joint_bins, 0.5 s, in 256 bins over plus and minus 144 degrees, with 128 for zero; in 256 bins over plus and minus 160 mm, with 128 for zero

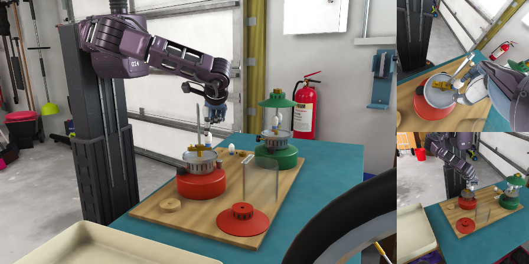R joints 89 40 -113 73 136 -73 -89, 473 -163 1030, -15 -6 -99, -35 94 -1, 20, tips 13 17 105, 12 63 107, 5 36 62, -8 34 56, -17 33 50. Torso joints 804. Base. Camera 866 -955 1281, -45 85 -28, 89 46 -4

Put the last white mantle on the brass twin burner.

129 128 128 129 128 127 129 62 128 128 128 129 124 127 128 128 128 128 128 128 128 128 128 128 128 128 128
